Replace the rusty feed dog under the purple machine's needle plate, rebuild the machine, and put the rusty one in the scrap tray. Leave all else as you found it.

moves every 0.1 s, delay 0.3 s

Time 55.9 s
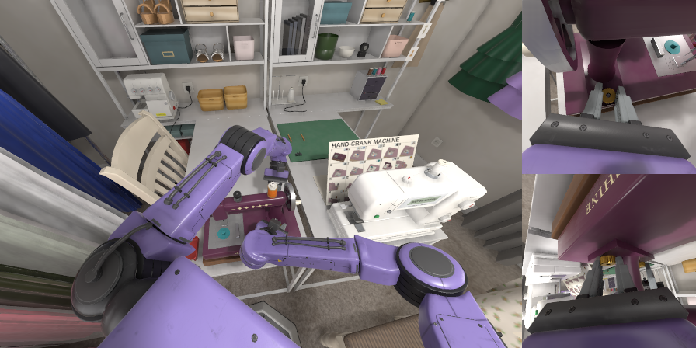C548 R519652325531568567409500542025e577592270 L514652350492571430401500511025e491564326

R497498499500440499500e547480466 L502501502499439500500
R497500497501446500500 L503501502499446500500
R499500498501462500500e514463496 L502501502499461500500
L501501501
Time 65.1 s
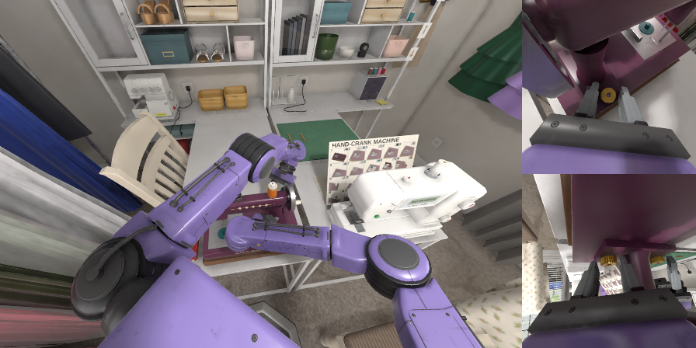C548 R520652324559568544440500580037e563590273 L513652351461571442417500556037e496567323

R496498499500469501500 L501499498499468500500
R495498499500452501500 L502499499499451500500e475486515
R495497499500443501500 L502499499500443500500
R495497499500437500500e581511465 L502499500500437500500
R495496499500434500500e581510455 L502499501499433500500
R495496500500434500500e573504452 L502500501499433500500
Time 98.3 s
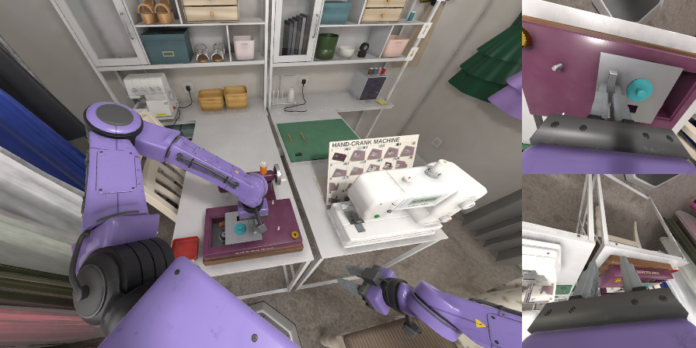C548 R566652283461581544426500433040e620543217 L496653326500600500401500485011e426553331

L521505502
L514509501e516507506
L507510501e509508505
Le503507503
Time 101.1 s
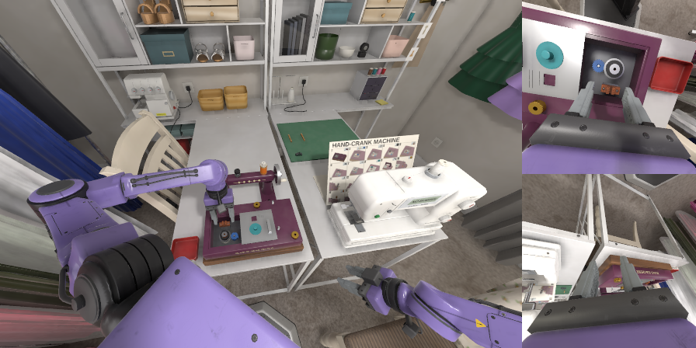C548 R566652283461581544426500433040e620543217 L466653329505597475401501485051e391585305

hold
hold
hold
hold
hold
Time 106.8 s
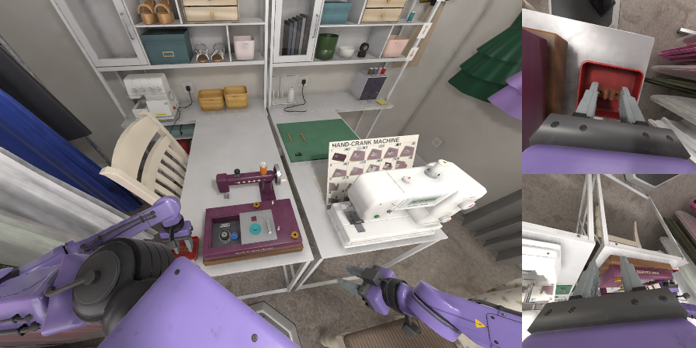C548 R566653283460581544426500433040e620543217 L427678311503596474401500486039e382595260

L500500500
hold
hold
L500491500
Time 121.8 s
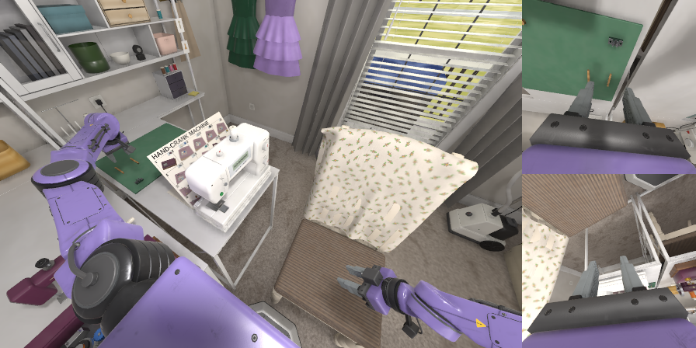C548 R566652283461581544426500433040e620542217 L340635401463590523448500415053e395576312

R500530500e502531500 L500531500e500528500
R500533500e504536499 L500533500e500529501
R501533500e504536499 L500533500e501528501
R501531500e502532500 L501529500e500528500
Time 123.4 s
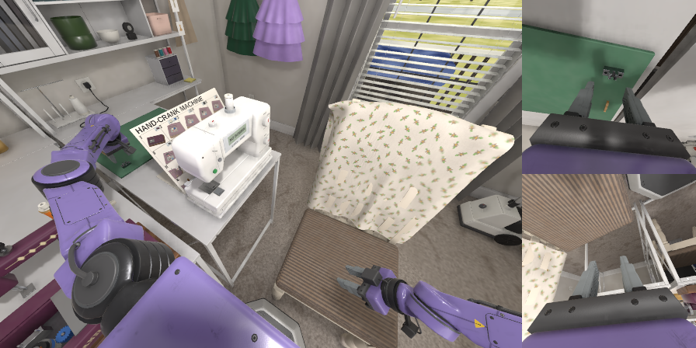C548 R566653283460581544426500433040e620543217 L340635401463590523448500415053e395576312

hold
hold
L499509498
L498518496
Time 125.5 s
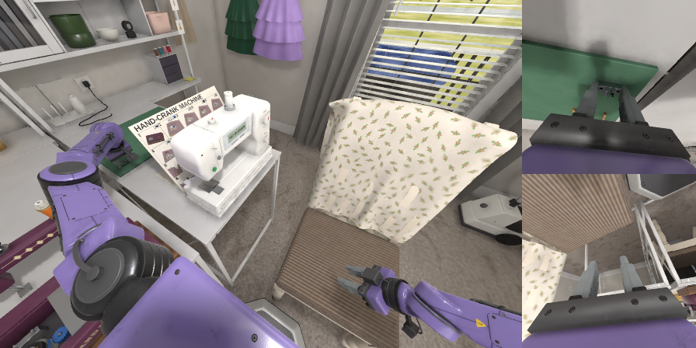C548 R566652283460581544426500433040e620543217 L339643400463590523448500415039e395578313

hold
R500498500 L500498500
R500493500e499493501 L500493500e499494499
R500486500e499485501 L500486500e499486499
R500477500e499476501 L500477499e499478498
R500470500e497468501 L501469499e498473498
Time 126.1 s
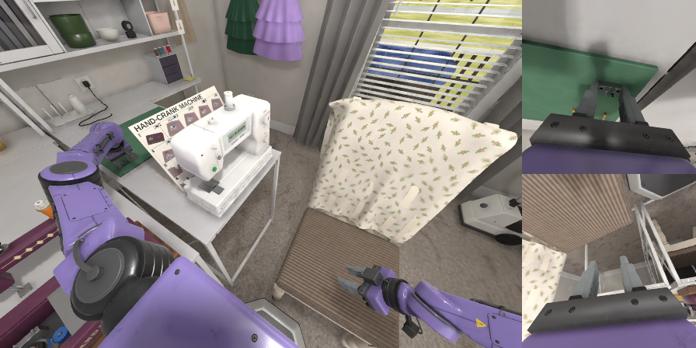C548 R566652283461581544426500433040e620543217 L339643400463590523448500415039e396578313

R500466500e496464500 L501466499e498471497
R500468500e497467500 L500468500e499471498
R500471499e499470500 L500471500e500472500
R500474499e500473500 L500473501e500472500
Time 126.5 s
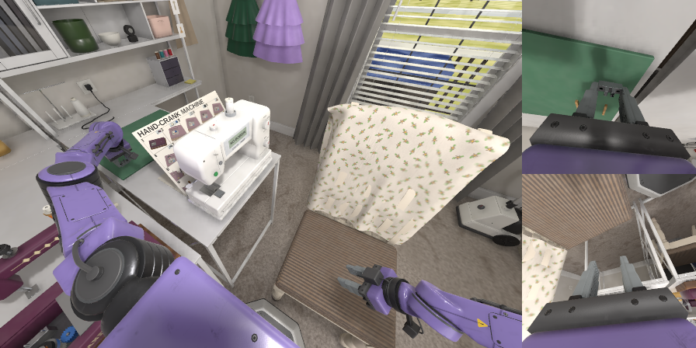C548 R566651283460581544426500433040e619542217 L339642400463590523448500415039e395579312

R501474500e500474500 L501473500e500473500
R500474500e500475500 L501473500e500474500
R500474500e500474500 L500473500e499474499
R500474500e500474500 L500474500e500474500
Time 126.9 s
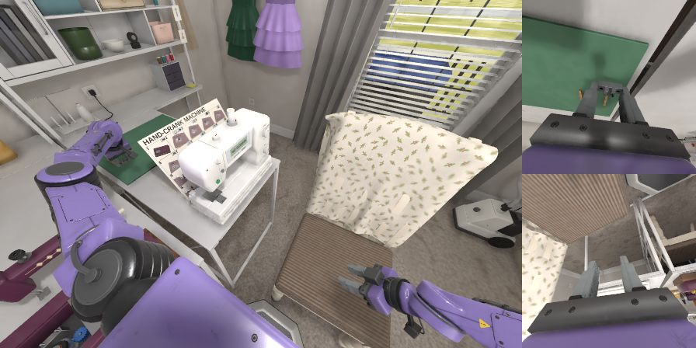C548 R566650283461581544426500433040e618541217 L339642400463590523448500415039e395579312

R500475500e501475500 L500475500e500474500
R501476500e502476500 L500476500e500474500
R500480500e505482500 L500479500e501474501
R500486500e505489500 L500485500e501480501
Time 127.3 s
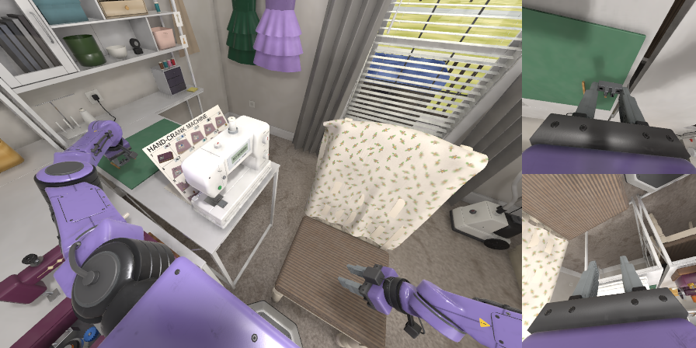C548 R566650283461581544426500433040e618541217 L339641400463590523448500415039e395578312

hold
hold
hold
hold
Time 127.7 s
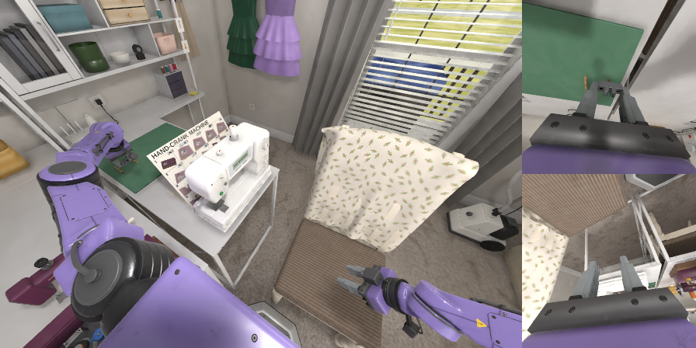C548 R566652283461581544426500433040e619542217 L339643400463590523448500415039e395578313

L500500498
L501502491499501500500
L503505480499502499500
L507509462498504497500
L511511447497505495500e466522433
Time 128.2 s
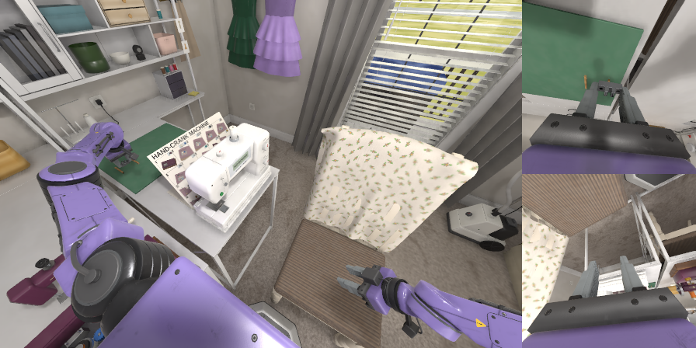C548 R566652283461581544426500433040e620542217 L339643399463590523448500415039e395578313

L520509438496507494500e469520428
L529504436495507493500e477515429
L542497441494508493500e484509437
L552492448494508493500e490504445
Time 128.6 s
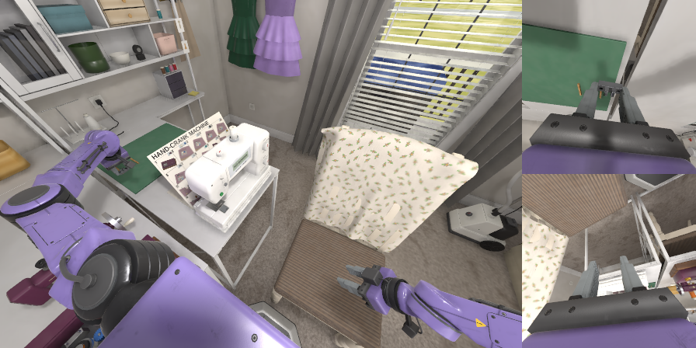C548 R566652283460581543426500433040e620542217 L342647387467592523444500417039e387582299

R501500500 L559488455493508493500e495502455
L563487459493507493500
L564485462492507492500
L565485463492507492500
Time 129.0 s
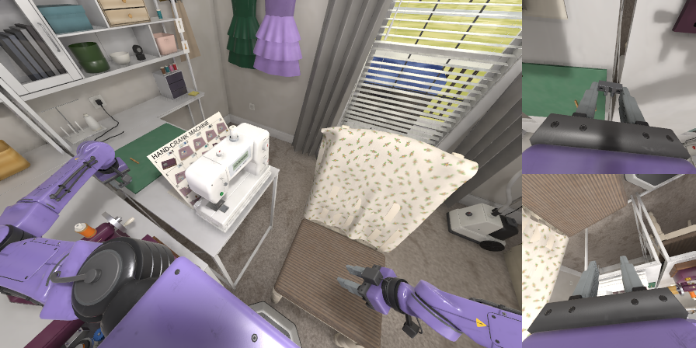C548 R566652283461581544426500433040e619542217 L355646369475595520437500423039e380586277

L566484463492507492500e499489478
L566484463492507493500e500491482
L566484463492507493500
L566484463492508493500
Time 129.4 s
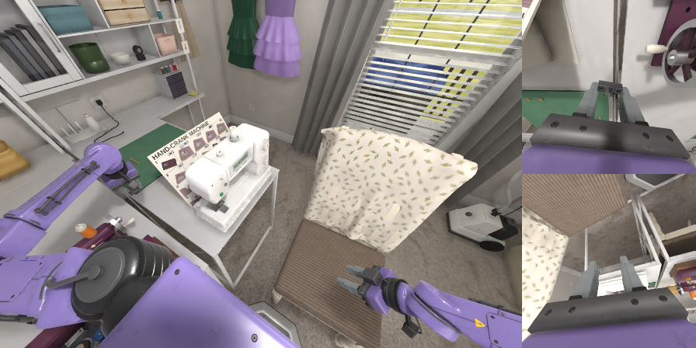C548 R566652283460581544426500433040e620543217 L375641356484597515431499428039e380585265

L565485463492508493500
L563485464493508493500
L556486468493506494500e499488496
L548488472494505494500e500492499
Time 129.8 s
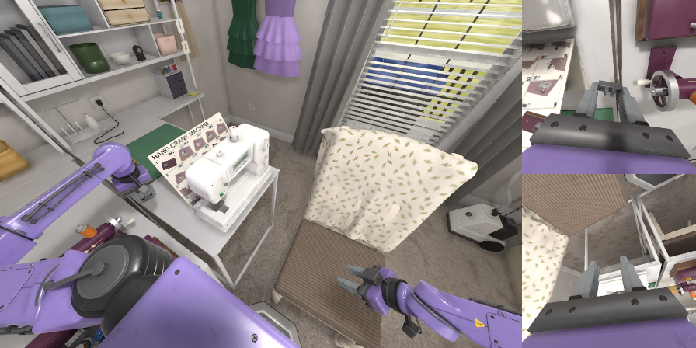C548 R566652283460581544426500433040e620543217 L397636344491599509425499434039e380582259

L536492480495504495500
L524495486
L513498493
hold
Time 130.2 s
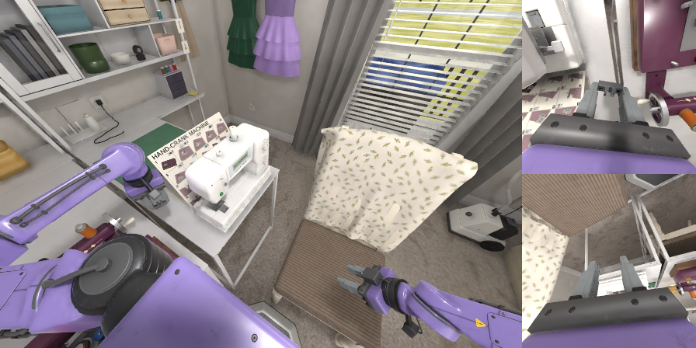C548 R566652283461581544426500433040e619542217 L414631334498600503421500439039e380578257

hold
hold
hold
B496500500
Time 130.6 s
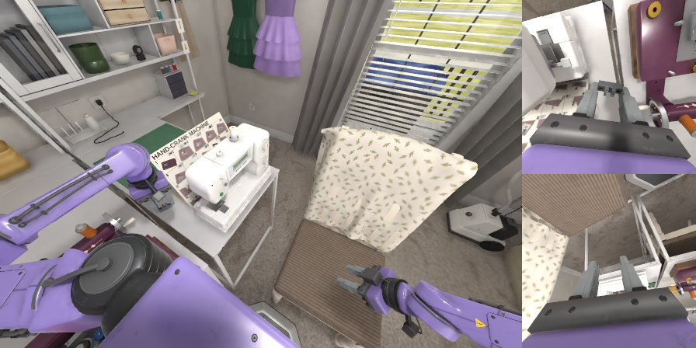C548 R566652283460581544426500433040e620543217 L419630332500600501420500440039e380577257

B484500500
L500499499 B471500500
B465500500
B473500501
B487500502
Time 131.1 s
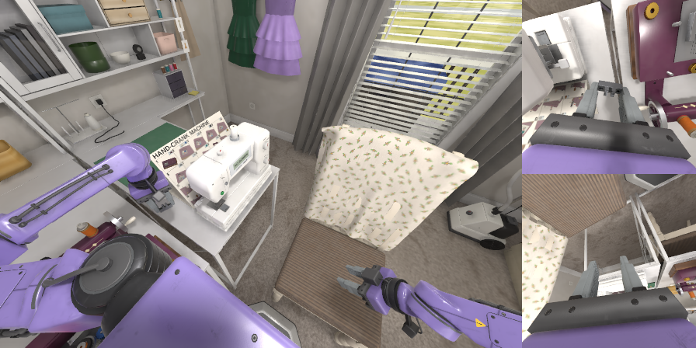C548 R565653282460581543426499433040e619542217 L418630331500600500420500440039e379576256

B496500508
B496500518
B492500531
L496499495 B489500542
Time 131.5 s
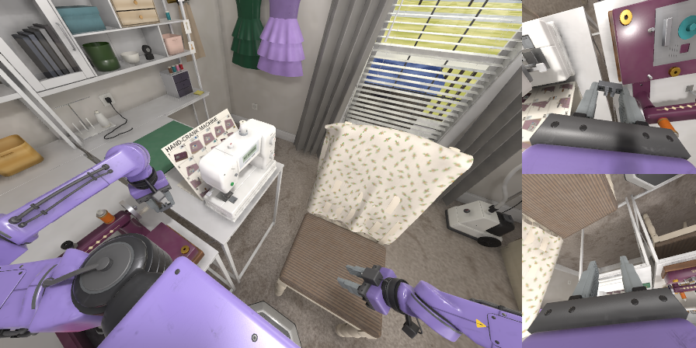C548 R566652284461581544426501433040e621543219 L419630332501600502420501440039e381577259

R496497496 B486499553
B483499562
L501500501 B481499570
B480499575
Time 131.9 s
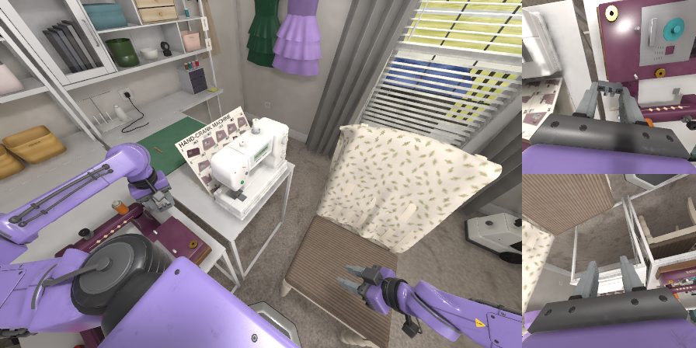C548 R566652283460581544426500433040e620543216 L419630332500600501420500440039e381576260

B479498581
R498499499 B477498585
B476498586
B477498585
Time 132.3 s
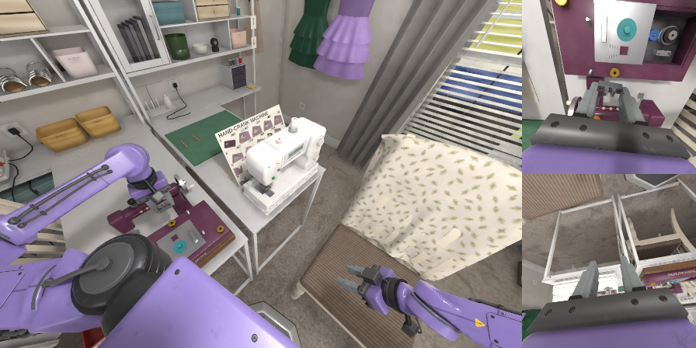C548 R565652283460581543426500433040e620543214 L418630331500600501420500440039e381576260

B477498584
B478498582
B479498576
B481498570
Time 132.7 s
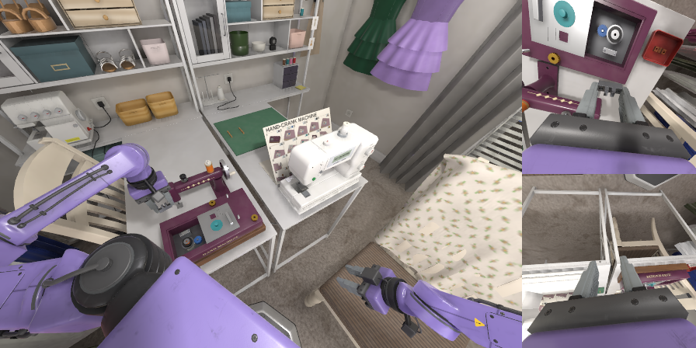C548 R565652283461581544426500433040e620543214 L419630331500600501420501440039e382577261

B483499562
B485499553
B488499543
R502500500 B491499533
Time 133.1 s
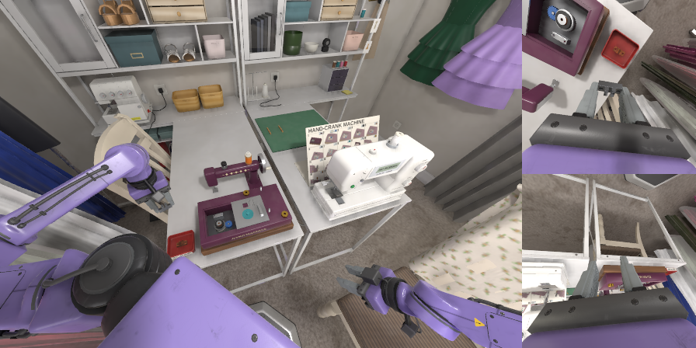C548 R566652283461581544426500433040e621543215 L419630331500600501420501440039e381577260

L501500501 B495499522
hold
R501501500 L502500502
hold
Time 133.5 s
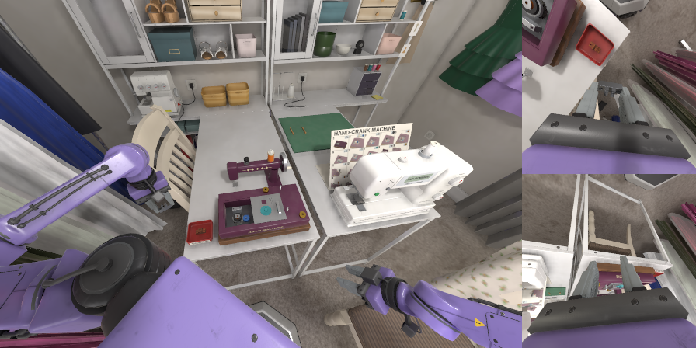C548 R566652283461581544426500433040e620543217 L419630331500600501420501440039e380577258

R501500499
L500499499
hold
hold
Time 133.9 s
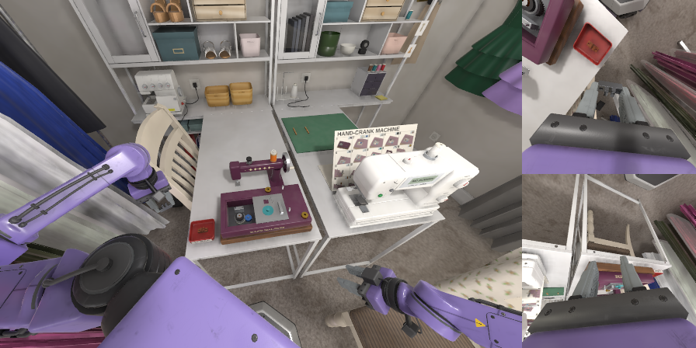C548 R566652283460581544426500433040e619543217 L419630332500600501420500440039e379576257

hold
L509502505502502501500
L519505511504505502500
L537510520508509503500
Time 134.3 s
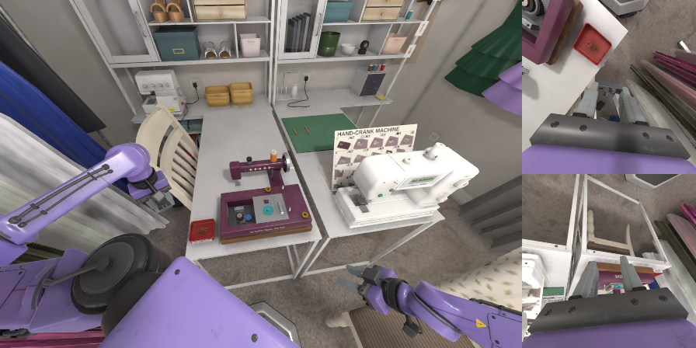C548 R566652283461581544426500433040e620542217 L419630331500600501420501440039e380576257

L552514528511512504500
L563517533513514505500
L569518533514516506500
L572518529515517506500
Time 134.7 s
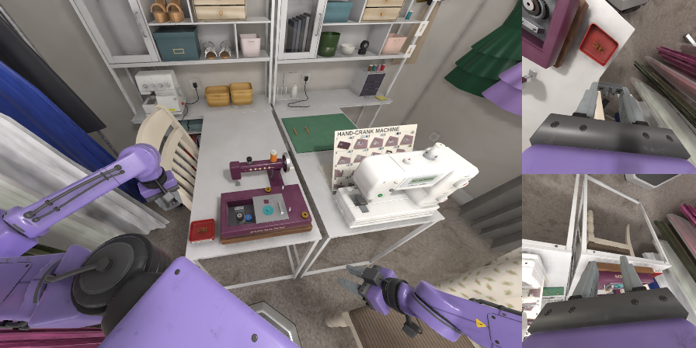C548 R566652283461581544426500433040e620542217 L426632336498600506416501445039e379577262

L574518524516517506500
L575518519516517505500
L574519514516517505500
L567520510514516504500
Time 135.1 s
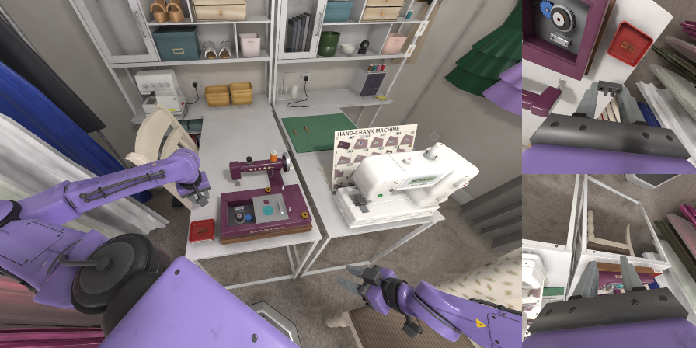C548 R566652283461581544426500433040e620542217 L448638346493597521408502461039e381577285

L556522507511513504500
L536522504507509502500
L519521502
L506520500502502500500
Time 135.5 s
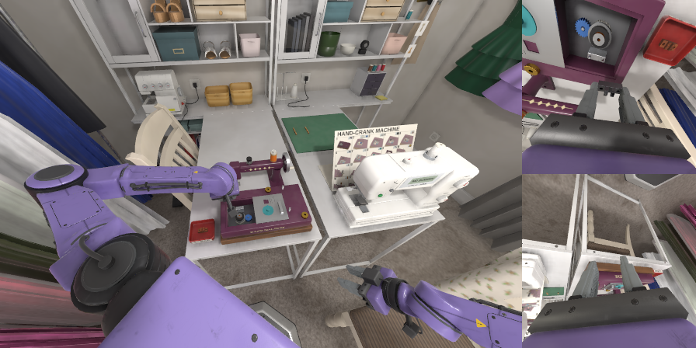C548 R566652283461581544426500433040e619542217 L471645351492592539402501479039e393577309

L501519500
L500513500
L500507500
hold
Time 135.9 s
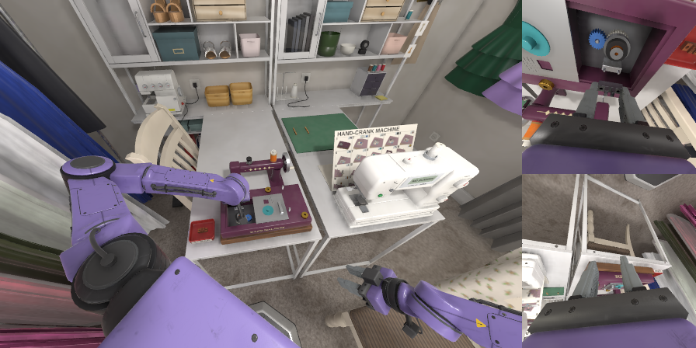C548 R566652283461581544426500433040e620542217 L478652352493590544401500485039e401579319

hold
hold
hold
L500500500
hold
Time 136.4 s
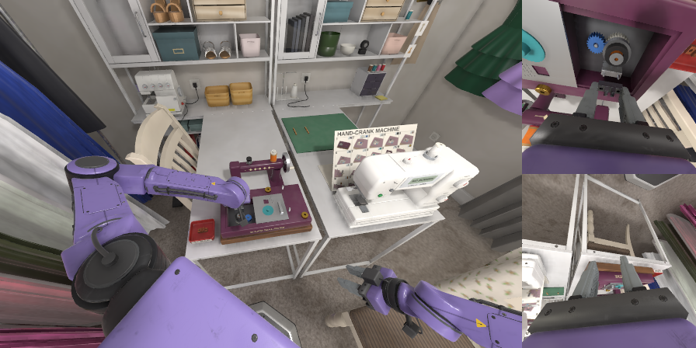C548 R566652283460581544426500433040e620542217 L478654352493590544401500485039e402580320

hold
L500506501
L500513501
L500516501
L500516501
L500513500
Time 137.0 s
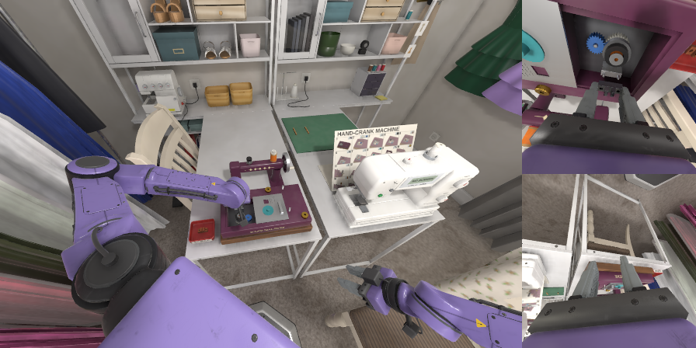C548 R566652283460581544426500433040e620542217 L478655352493590544401500485039e402580320

L499511500
L500507500
hold
hold
